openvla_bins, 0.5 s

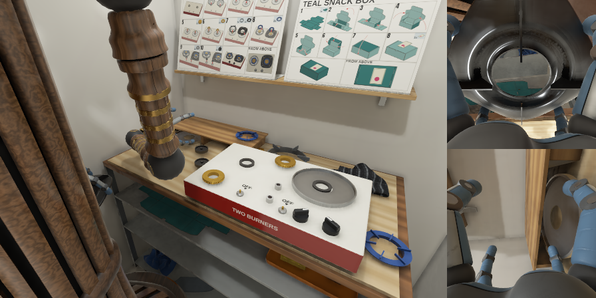R -223 -129 1216, 62 -29 73, -59 45 67, 183, tips 0 -100 179, 101 2 179, 3 102 178, -99 0 179. L -557 184 852, 13 81 57, -99 14 2, 195, tips 0 126 167, 127 0 167, 0 -127 167, -127 0 167. Base. Camera 1362, -1 -88 -47

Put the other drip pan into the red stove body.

111 132 113 130 124 123 238 128 128 128 123 124 130 126 126 128 128 128 128 128 128 128 128 128 128 255 128 128 128 128 128 128 128 128 128 128 128 128 128 128 128
